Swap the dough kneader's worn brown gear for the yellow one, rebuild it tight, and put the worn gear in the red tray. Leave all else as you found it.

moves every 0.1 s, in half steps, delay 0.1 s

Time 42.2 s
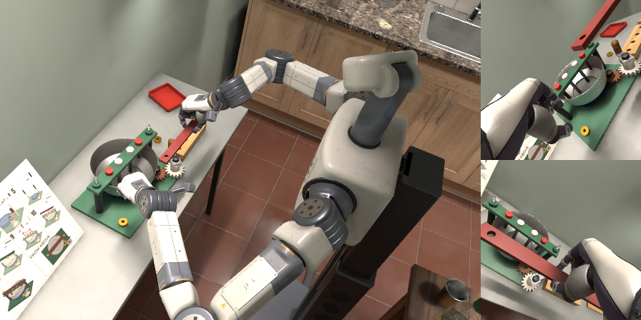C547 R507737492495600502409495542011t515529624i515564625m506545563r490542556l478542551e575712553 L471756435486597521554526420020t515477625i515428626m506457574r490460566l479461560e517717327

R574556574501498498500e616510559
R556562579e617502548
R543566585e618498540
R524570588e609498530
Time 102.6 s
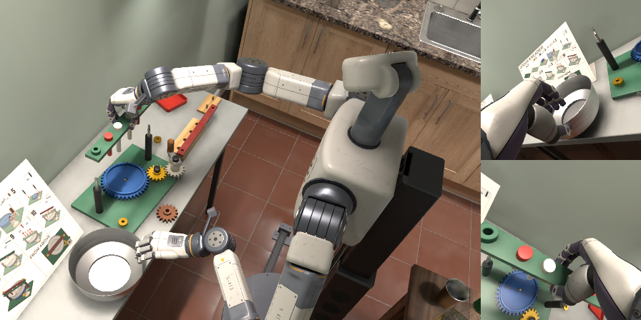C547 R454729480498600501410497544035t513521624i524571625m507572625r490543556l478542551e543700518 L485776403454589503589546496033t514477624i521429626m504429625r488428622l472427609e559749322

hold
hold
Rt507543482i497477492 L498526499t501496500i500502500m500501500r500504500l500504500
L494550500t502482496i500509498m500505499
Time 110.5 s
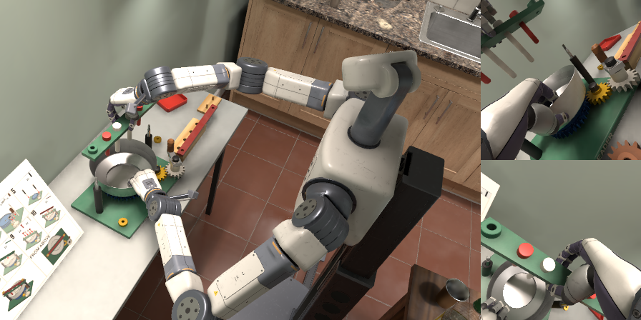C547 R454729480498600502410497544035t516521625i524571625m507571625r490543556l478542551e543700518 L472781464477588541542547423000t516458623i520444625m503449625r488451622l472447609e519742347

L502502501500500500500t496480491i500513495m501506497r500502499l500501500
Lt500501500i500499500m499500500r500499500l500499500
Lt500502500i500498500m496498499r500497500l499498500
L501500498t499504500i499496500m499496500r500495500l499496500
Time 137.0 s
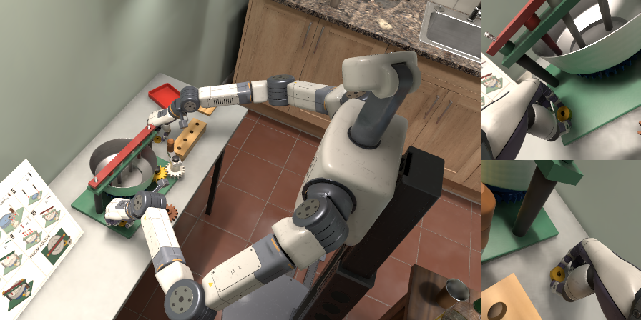C547 R474802537500600500400500493012t515528624i515565625m507543570r490540562l479539555e577731545 L459797439500600500590500456011t515471624i515434625m506457570r490460562l479461556e514739352

Rm500500497r500500497l500500498 Lm500500497l501499498
Lm500500497r500500497l500500498
Rm500500497r500501497l500500498
R500486500 L500486500500498500500m500500497r500499497l500500498
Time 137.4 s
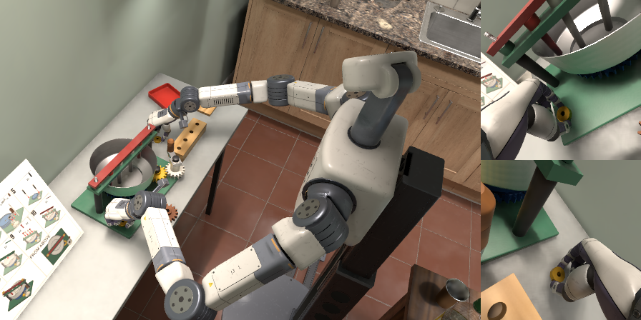C547 R474802537500600500400500493012t515528624i515565625m507544566r490540559l479540553e577731544 L459797439500600500590500456011t515471624i515434625m506457567r490460559l479460554e514739352

R500464500500498500500m500500497r500501498l500501498 L502462501500492500500
R499436497500496500500 L502430501500482500500
R500414494500494500500 L504406500500472500500m500499498r499499498l500499498
R498400488500494500500m500501499r500501499l500501499e502456527 L501392503500464500500e475476520
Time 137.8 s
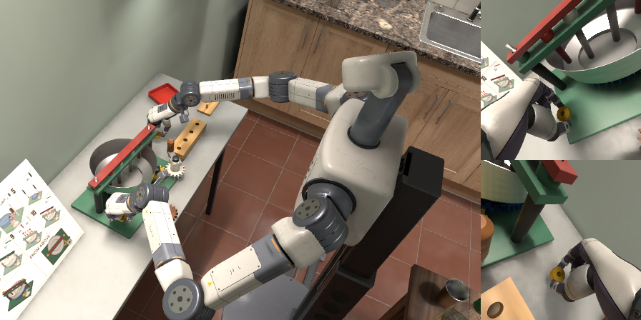C547 R474791537499600500400500491012t515528624i515565625m507544564r490541557l478540552e578727548 L459785439500600500594500467011t515471624i515434625m506456564r490459557l479460552e512737352

R497394481500492500500e497452523 L492388508500462500500e468472535
R494396472499490497500e491456516 L476392516498460499500m500499499r500498499l500499499e463470554
R493400465499492497500m500501499r499501499l500501500e487460510 L460398523498460499500
R490402457500492500500 L445406529498460499500
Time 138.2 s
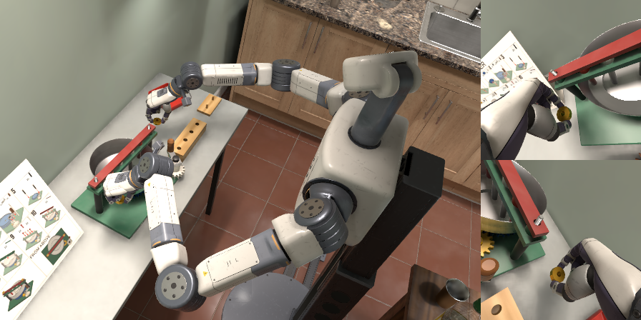C547 R473769531500600500401500485012t515528624i515565625m507545563r490542556l478542551e577718552 L455763442500600500600500494012t515471624i515434625m506455563r490457556l478458551e505731362

R489406448500492500500 L432414533500460500500
R489412437498490499500 L432430533500462500500
R488418430498492499500 L436446530500468500500
R488438430500492500500 L455468520500480500500
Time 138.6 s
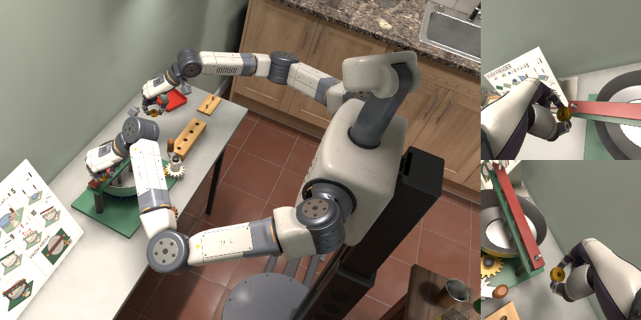C547 R470751519500600500402500479012t515528624i515565625m507545563r490542556l478542551e572711551 L442749448501600500598499520012t515471624i515434625m506455563r490457556l478458550e499723379

R488464439500494500500 L477484510499490502500
R492488456500496500500
R498496480
hold
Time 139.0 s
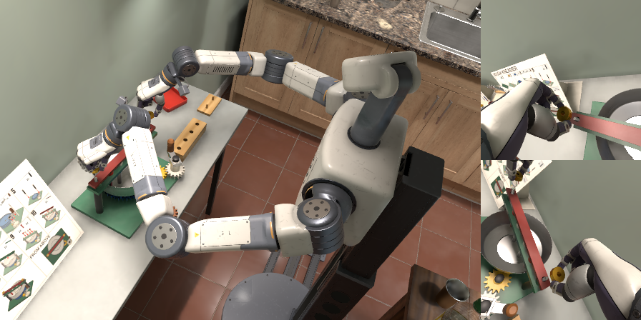C547 R469746510500600500403500476012t515528624i515565625m507545563r490542556l478542551e567710548 L439747449500600500597500524012t515471624i515434625m506455563r490457556l478458550e498721383

hold
hold
hold
hold
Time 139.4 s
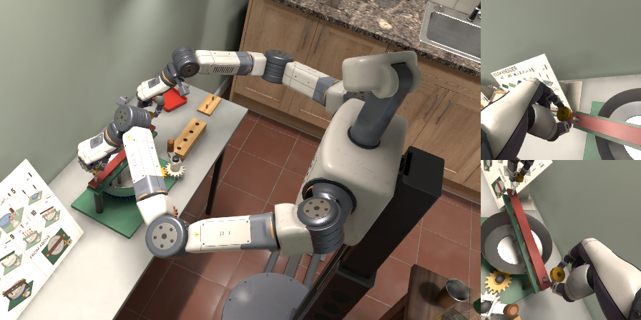C547 R469747510500600500403500476012t515528624i515565625m507545563r490542556l478542551e568710548 L439747450500600500597500524012t515471624i515434625m506455563r490457556l478458550e498722383

R500512500 L502512501
R500524500 L502524501
R500532500e503508499 L502532501
R499530502 L500530500
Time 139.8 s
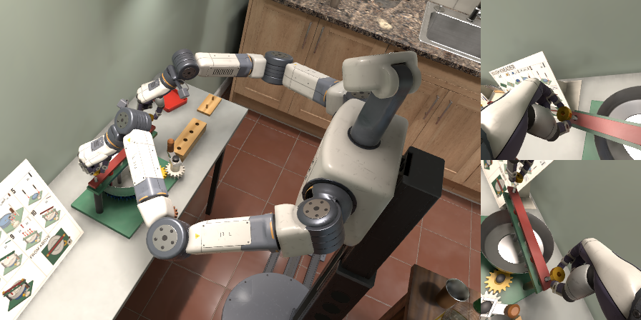C547 R469750510500600500403500476012t515528624i515565625m507545563r490542556l478542551e568711548 L439751450500600500597500524012t515471624i515434625m506455563r490457556l478458550e499723383

R499524502 L500524500
R502518501 L500516500
R501510498 L500508500
R501508498 L500508500
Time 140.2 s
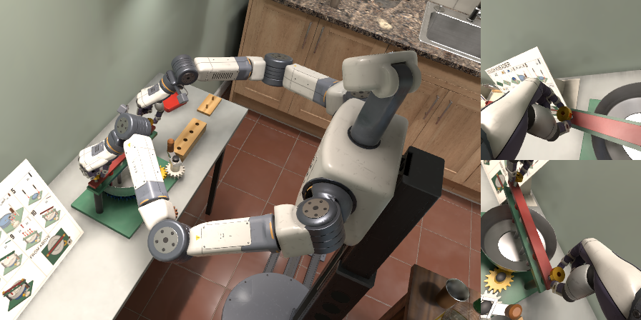C547 R469755510500600500403500476012t515528624i515565625m507545563r490542556l478542551e568713547 L439755450500600500597500524012t515471624i515434625m506455563r490457556l478458550e500725382

R500506500 L500508500
R500506500 L500508500
hold
hold
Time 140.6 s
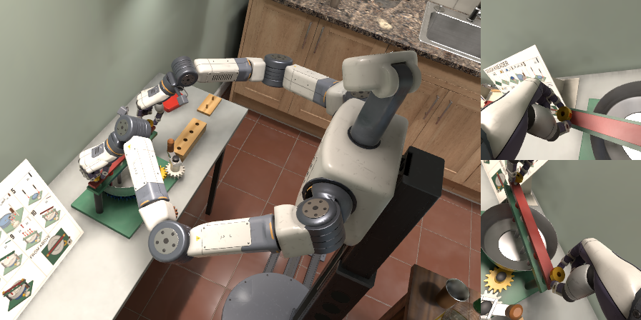C547 R469756510500600500403500476012t515528624i515565625m507545563r490542556l478542551e568713547 L439756450500600500597500524012t515471624i515434625m506455563r490457556l478458550e500726382

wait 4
L503498499
hold
hold
hold
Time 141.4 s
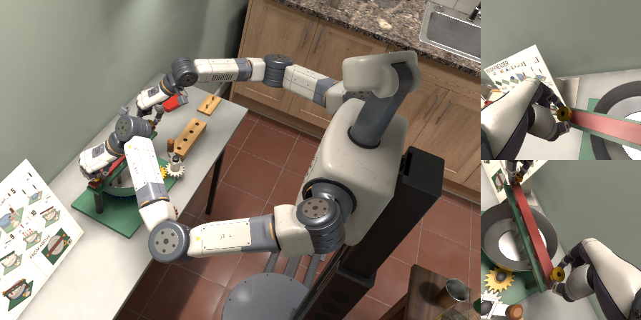C547 R469756510500600500403500476012t515528624i515565625m507545563r490542556l478542551e568713547 L439756450500600500597500524012t515471624i515434625m506455563r490457556l478458550e500726382

R502504501t502511497i502489497r500501500 L500504500t501489497i502510498
R502510501t501507498i501493498 L500508500t500493498i501507498
Rt500503500i500497500r500500499 L500508500t500498500i500502500
Rt500499500i500501500r500499500 Lt500501500i500499500
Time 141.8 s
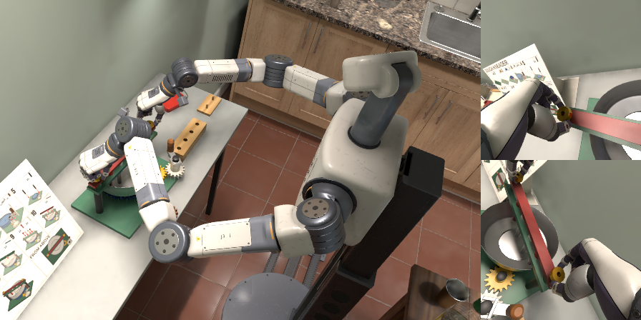C547 R469757510500600500403500476013t515527624i515566626m507545563r490543556l478542551e569714547 L439757450500600500597500524013t515471624i515433625m506455563r490457556l478458550e501726382

Rt500497500i500503500 Lt500503500i500497500
Rt500495500i500505500 Lt500505500i500496500
Rt500487500i500514500m500499505r500499504l501498503 Lt500514500i500487500m500501505r500502504l500502504
Rt500489500i500511500m500498507l500499503 Lt500512500i500491500m500502507r500501504l500501503
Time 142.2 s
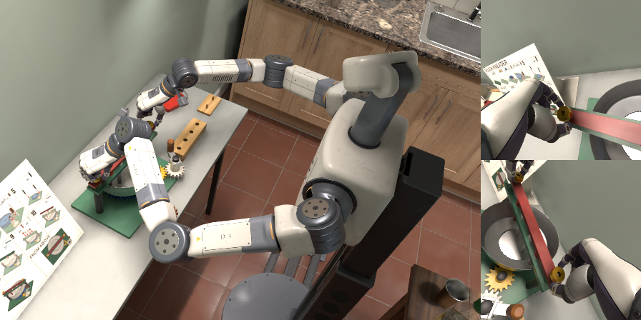C547 R469757510500600500403500476027t515518625i515576626m507544565r490541558l478541552e569714547 L439757450500600500597500524026t515481625i515423626m506456565r490458558l478459552e501726382

Rt500493500m499499508r500499507l500499504 Lm500501508r500502507l501502506
Ri500501500m499500506l500499502 Lm500500506l501501503
Rm499500504r500499505l501498504 Lm500500504r500500504l500500502
R502500501m500500503r500500502l501499504 Lm500500503r500500502l500500502
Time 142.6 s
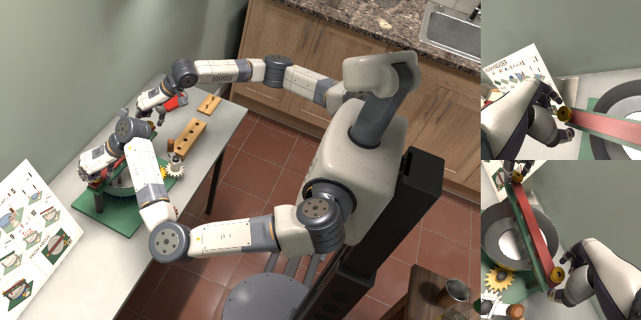C547 R469757510500600500403500476033t515514625i515580626m506544573r490540565l478539557e569714547 L439757450500600500597500524032t515486625i515421625m506457573r490459564l478460556e501726382

R518500503r500500502l501499503 Lr500500502
R533500509
R531500526l500500501 Lr500500502l501500502
R520500536
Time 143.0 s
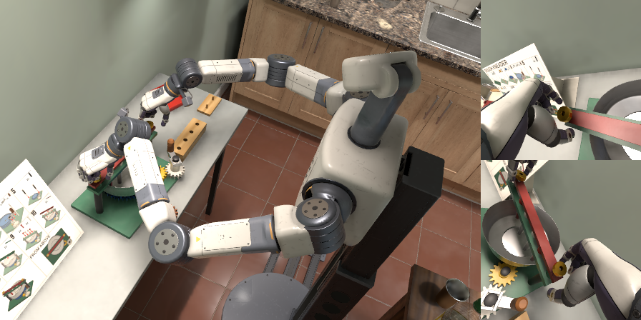C547 R473757512499600500403499476035t515514625i515585626m506544574r490540566l479539559e573714550 L439757449500600500597500524032t515486625i515421625m506457574r490459565l478461558e501726382

R525502534501500498500i500494499
R535502519i501491499 L504500502
R541502495i501490499 L521498507
R536500471i502492500 L536498513e501502498
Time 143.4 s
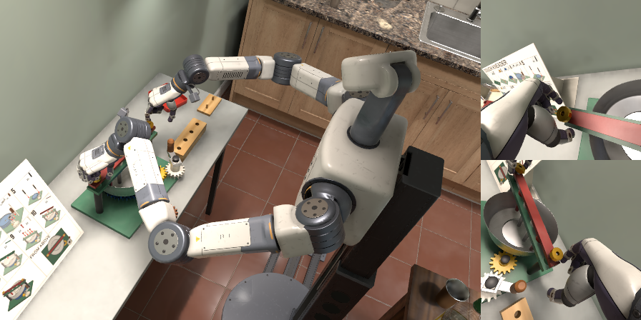C547 R479757517500600501403500477033t515514625i514580625m506544574r490540566l478539560e579715554 L441757450500600500597500524032t515486625i515421625m506457574r490459566l479461560e501727382

R518500451i502495500 L531498524
R494500446e477500486 L520500534t500499500
R471502460i500502501e463496478 L525502534i500509500
R459500485i499504501 L538502522i501512500
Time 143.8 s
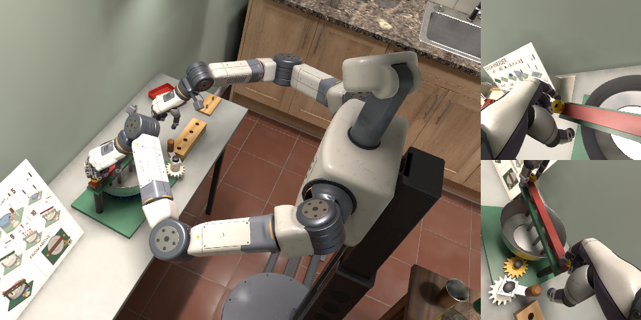C547 R479757507500600501403500476030t515514625i516576625m506544574r490540566l478539560e575715552 L445757455499600500597501524037t515486625i515412625m506457574r490459566l479461560e501727385

R466498514 L545500497i500514500
R478496532i499502500 L540500471i499513499
R492496546 L515500452i499504500
R503498551i498498499 L493502449i500497500
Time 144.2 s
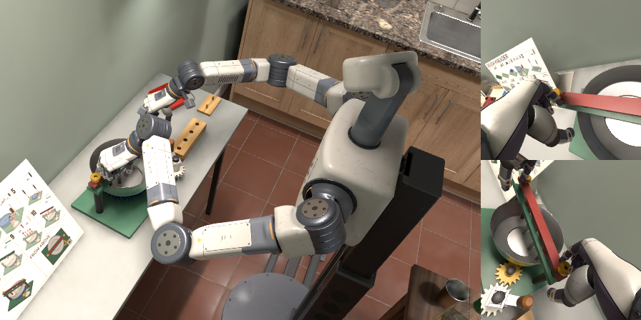C547 R474757511500600500403500475035t515514625i516585626m506544574r490540566l478539560e572714550 L452757451499600500597501524029t515485625i515426625m506457574r490459566l479461560e502729380

R523502544i498494499 L471500466
R539502527i499491499 L461500488i500496500
R545502497i501491500 L466498514
R537500472i502492500 L480498533
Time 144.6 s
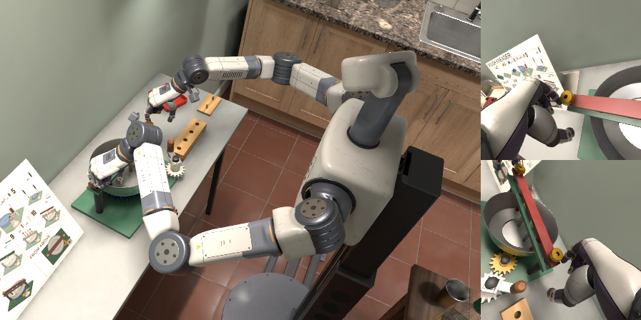C547 R479757517500600500403500476032t515514625i513579625m506544574r490540566l478539560e579714554 L446757447500600500597500524031t515485625i514421625m506457574r490459566l479461560e501728378

R516502455i502496500 L492498546
R493502448 L505500552
R472502463i500502501 L523500544i503508501e500496526
R460500486i500504501 L539500525i503512501
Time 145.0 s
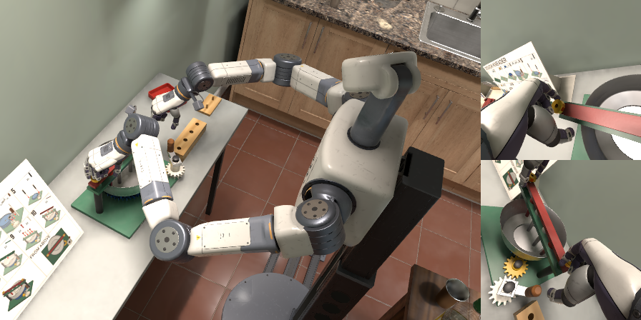C547 R479758507500600500403500476030t515514625i515576625m506544574r490540566l478539560e576715552 L445757455500600500597500524036t515485625i515411625m506457574r490459566l479461560e501727386

R465498512i500504500 L545498497i502514500
R478498532 L538500470i500512499
R492498546i499503500 L515500454i499502500
R504500554i498499500 L494502452i498497500
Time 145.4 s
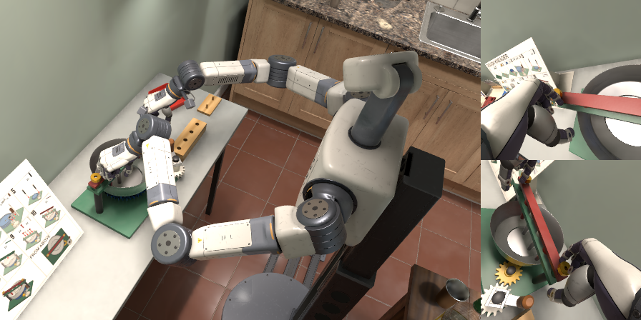C547 R474757511500600500403500475035t515514625i517585625m506544574r490540566l478539560e573715550 L452757451499600500597501524029t515485625i516426625m506457574r490459566l479461560e502729380

R522502546 L472500467i499495500
R539502525i498492500e535494525 L462500487
R543500496i500490500 L467498512
R536500471i501490500 L479498535
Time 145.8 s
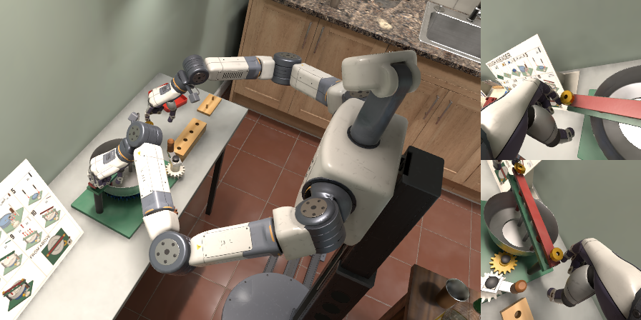C547 R479757517500600501403500477033t515514625i513581625m506544574r490540566l478539560e579714554 L446757447500600500597500524032t515485625i514420625m506457574r490459566l479461560e502728378

R517502453 L492500546
R496504446 L505500552
R473504461i501501500 L524502540i503509501
R459500483i501503500 L538500522i502512501
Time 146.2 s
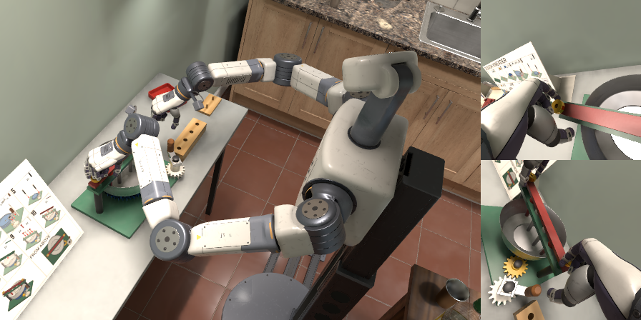C547 R479758507500600500403500476030t515514625i515575625m506544574r490540566l478539560e576715552 L445757455500600500597500524036t515485625i515412625m506457574r490459566l479461560e501727386

R465498512i500504500 L545500497i501514500
R477496534 L539500473i499512499e503510467
R494500547i499504500 L517502453i499504499e500504452
R504500554i498500500 L495502450i499497500
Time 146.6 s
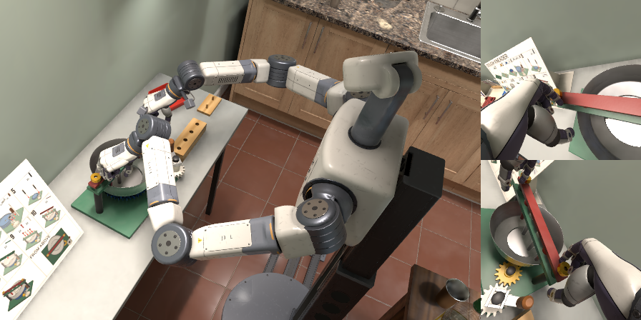C547 R474757511500600500403500475035t515514625i516584626m506544574r490540566l478539560e572715550 L452757451499600500597501524029t515485625i516426625m506457574r490459566l479461560e502729380

R523502544i498495500 L471500464i499495500
R539502525i499492500 L460498488
R544502494i500493500 L466498514i500498500
R536500471i501493500 L479500535
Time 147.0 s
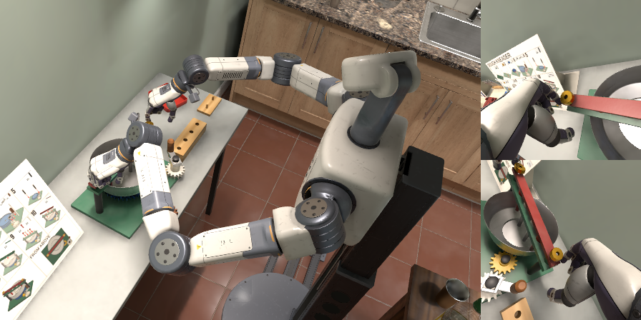C547 R479757517500600501403500477033t515514625i513580625m506544574r490540566l478539560e579715554 L446758447500600500597500524031t515485625i514421625m506457574r490459566l479461560e501728378

R515500452e498498499 L492500546
R494502446i502500500 L505500552
R471502460 L524500540i503508501
R459500485i501503500 L538500522i503512501
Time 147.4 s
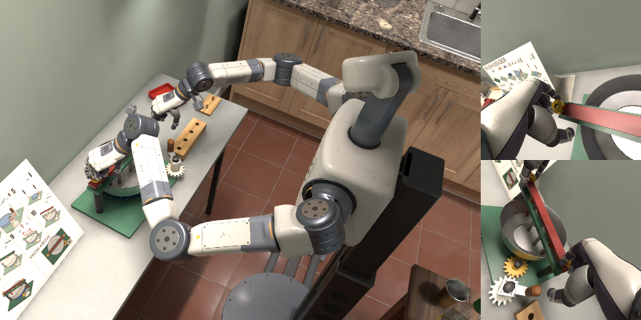C547 R479758507500600500403500476031t515514625i515576625m506544574r490540566l478539560e576715552 L445758455500600500597500524036t515485625i515412625m506457574r490459566l479461560e501727386

R465498512i500502500 L545500497i501514500
R477498534i499505500 L539500473i499512499
R494500547 L517500453i499503499
R504502554i498500500 L495502450i499497500e500500452
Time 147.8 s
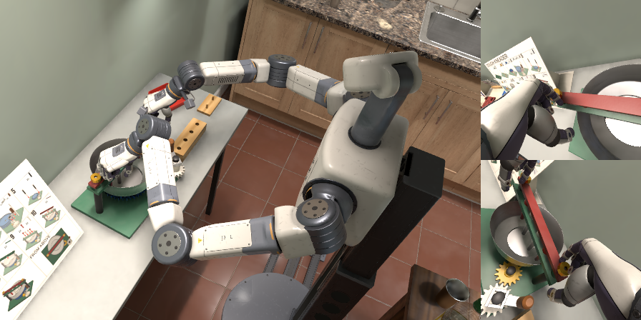C547 R474757512500600500403500475036t515514625i516586625m506544574r490540566l478539560e573715550 L452757449499600500597501524029t515485625i516426625m506457574r490459566l479461560e502730380

R523504544i498495500 L472502467i499495500e496490468
R538502524i498492500 L460498488
R543500496i500492500 L464496513i500498500
R537500472i501492500 L480500533
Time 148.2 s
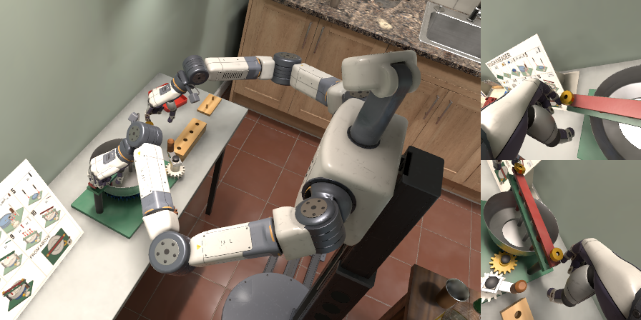C547 R480757516500600501403500477032t515514625i513579625m506544574r490540566l478539560e579715554 L445758448500600500597500524032t515485625i514419625m506457574r490459566l479461560e501728378

R517500453 L494500547
R495502444i502499500 L505502552
R470504462i501501500 L522502541i503509501
R457502484i500503500 L540500523i502512501
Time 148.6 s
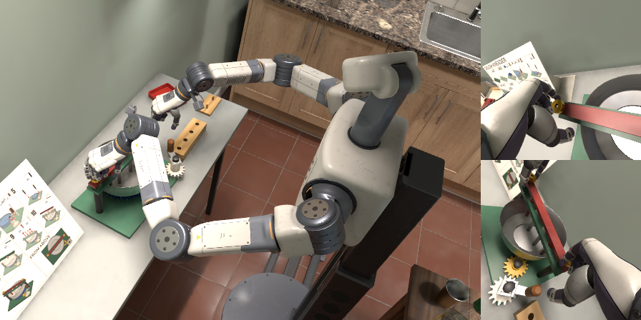C547 R479758507500600500403500476031t515514625i515576625m506544574r490540566l478539560e576716552 L445758455500600500597500524036t515485625i515412625m506457574r490459566l479461560e501727386

R449498509i500503500e462490476 L545500497i501513500
R450496523e467488480 L537500472i499511499
R463498522i499503501e479492487 L517500453i499502500
Ri500501500 L495502450i499497500
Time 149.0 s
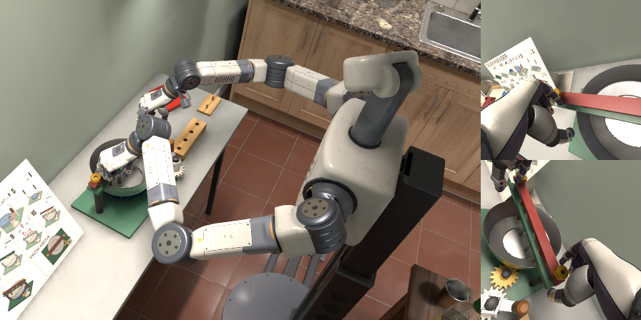C547 R470758510500600500403500476032t515514625i515579625m506544574r490540566l478539560e569714547 L452758451499600500597501524029t515485625i516425625m506457574r490459566l479461560e502730380

L472502463i499496500
L457500484i500497500
L447498508
L446500525e487476536
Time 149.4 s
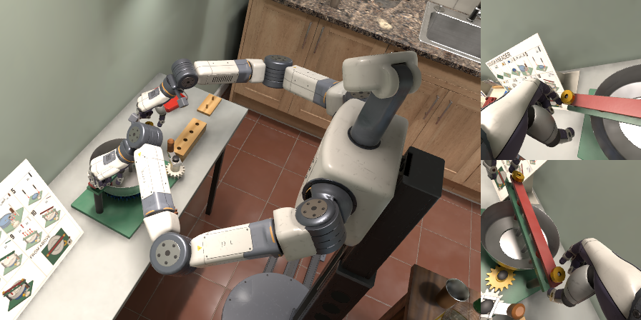C547 R469758510500600500403500476032t515514625i515579625m506544574r490540566l478539560e569714547 L444758447500600500597500524031t515485625i515421625m506457574r490459566l479461560e502728378

L463500522
hold
hold
hold
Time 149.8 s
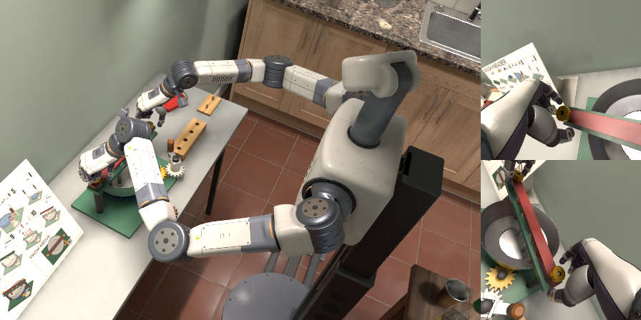C547 R469758510500600500403500476032t515514625i515579625m506544574r490540566l478539560e569714547 L440758450500600500597500524031t515485625i515421626m506457574r490459566l479461560e500726382

hold
L499502502
hold
L499502502
